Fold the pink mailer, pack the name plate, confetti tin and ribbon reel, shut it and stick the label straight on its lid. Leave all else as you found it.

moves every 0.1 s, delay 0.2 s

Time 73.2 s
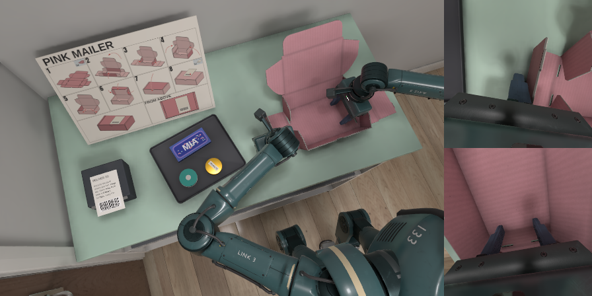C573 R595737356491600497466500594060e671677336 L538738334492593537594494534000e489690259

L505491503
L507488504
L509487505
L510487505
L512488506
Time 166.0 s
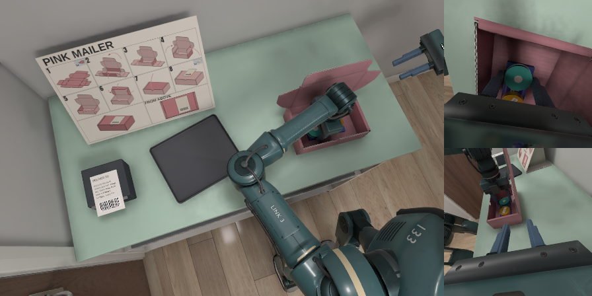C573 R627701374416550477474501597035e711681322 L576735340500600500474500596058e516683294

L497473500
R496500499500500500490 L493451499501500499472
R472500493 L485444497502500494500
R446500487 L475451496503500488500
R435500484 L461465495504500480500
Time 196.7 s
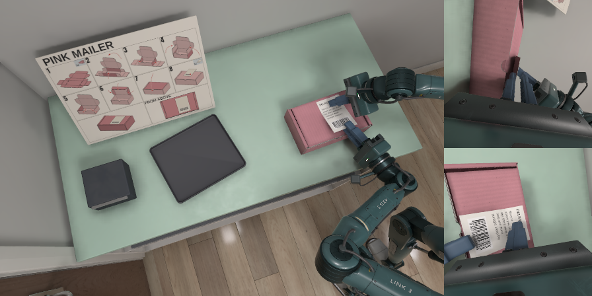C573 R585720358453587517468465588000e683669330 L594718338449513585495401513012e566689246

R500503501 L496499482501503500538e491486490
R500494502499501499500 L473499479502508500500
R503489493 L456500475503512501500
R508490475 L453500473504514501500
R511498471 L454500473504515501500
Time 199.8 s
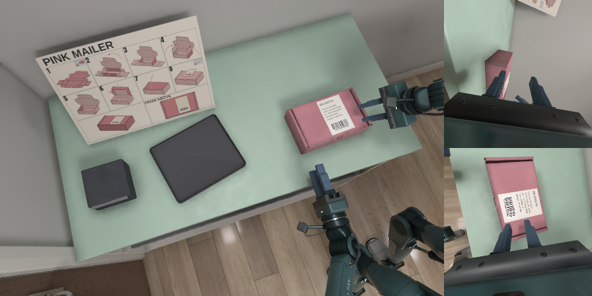C573 R605708345454587517468466588032e702660340 L568714304478505597500400505050e556673191

R524484509 L500500500
hold
R500500500
hold
hold
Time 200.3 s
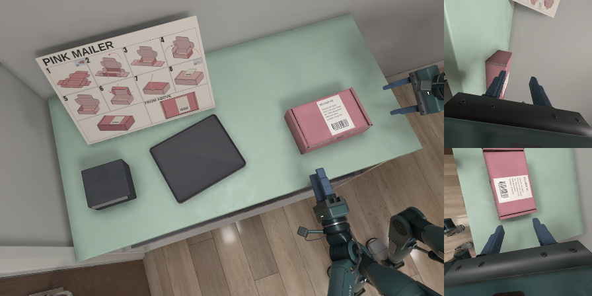C573 R617699349453587517468465588060e717655344 L568713302478505597500400505050e557672187

hold
hold
hold
hold
R499500500
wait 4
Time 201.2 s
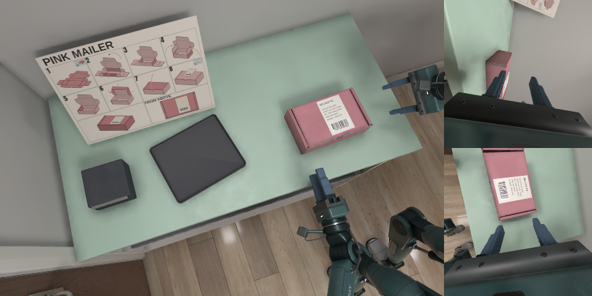C573 R617699350454587517468466588060e717655344 L568713302478505597500400505050e557672188

hold
hold
hold
hold
hold
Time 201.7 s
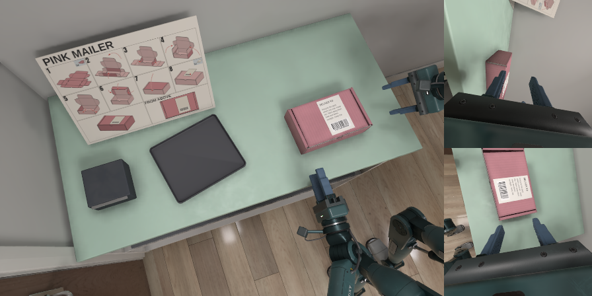C573 R617699350454587517468466588060e717655344 L568713302478505597500400505050e557672188

hold
hold
hold
hold
hold
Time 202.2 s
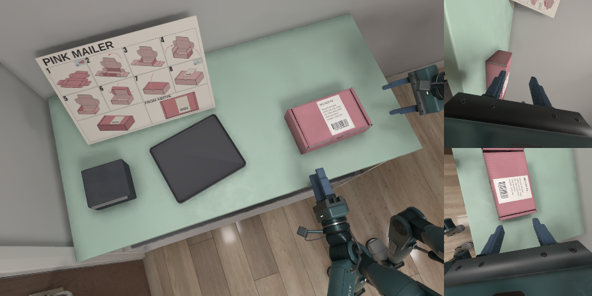C573 R617699350454587517468466588060e717655344 L568713302478505597500400505050e557672188

done
